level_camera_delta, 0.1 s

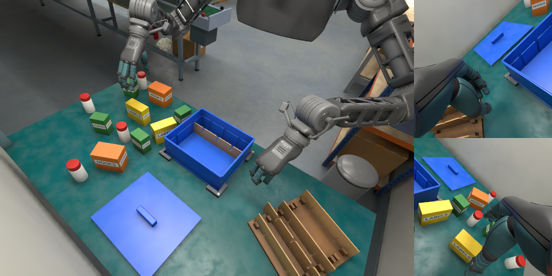R -207 449 669, 0 100 -1, -35 -1 -94, 96, tips 15 -12 123, 21 106 124, 4 106 125, -13 107 122. L 197 512 328, 1 100 0, 78 0 62, 16, tips 15 -32 124, 24 -62 125, 6 -63 125, -10 -40 66. Base. Camera 630, 6 74 67, 100 -8 0

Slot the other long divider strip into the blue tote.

R500500500 L524500450500508500499t500500500i500500500m500500500r500500500
